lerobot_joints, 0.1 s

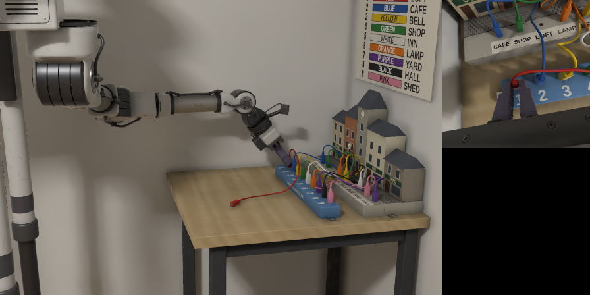R joints -81 71 86 75 -74 -52 6, 819 407 53, 61 2 -79, 3 -100 0, 11. Torso joints 683. Base. Camera 317 -1146 517, 19 95 -25, 98 -19 0
{"j1.pos": -80.9, "j2.pos": 70.7, "j3.pos": 85.6, "j4.pos": 75.3, "j5.pos": -73.6, "j6.pos": -51.7, "j7.pos": 5.8, "grip.pos": 10, "t1.pos": 682.8, "forward.pos": 0.0, "left.pos": 0.0, "turn_left.pos": 0.0}

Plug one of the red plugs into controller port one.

{"j1.pos": -80.7, "j2.pos": 70.9, "j3.pos": 85.6, "j4.pos": 75.0, "j5.pos": -73.7, "j6.pos": -52.0, "j7.pos": 5.9, "grip.pos": 19, "t1.pos": 683.0, "forward.pos": -0.1, "left.pos": 0.0, "turn_left.pos": 0.0}
